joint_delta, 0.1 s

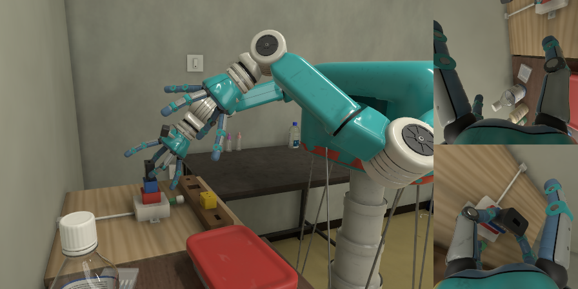R joints 67 35 -57 86 -148 79 -23, 647 -169 119, 68 -9 -72, -12 -99 1, 31, tips 0 -22 122, 75 0 122, 0 23 122, -76 0 121. L joints 71 17 -31 87 -147 86 -97, 621 16 272, 70 -31 -65, -69 -54 -48, 126, tips 0 73 123, 96 0 108, 0 -73 123, -96 0 108. Torso joints 427. Base. Camera 838 573 383, -45 -86 -25, -89 46 1

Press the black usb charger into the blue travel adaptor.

R494497495493497492501485t500523487i500500500m500467479r500500500 L501499500497500499499500t500500500i500500500r500500500
